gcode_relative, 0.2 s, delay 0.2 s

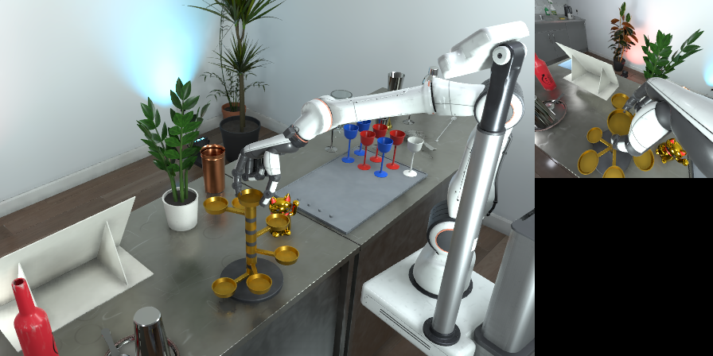R 457 354 306, -13 39 -91, 96 29 -1, 38, tips 20 25 176, 22 107 178, 9 62 90, -14 59 80, -31 59 73. Base. Camera -532 1072 1115, 67 -52 -53, -61 -79 0

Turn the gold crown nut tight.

G91 G1 X-0.7 Y0.1 Z-0.3 A-0.4 B-0.2 C-7.5 S23.7
M100 (thumb) 1.3 -0.3 -0.4
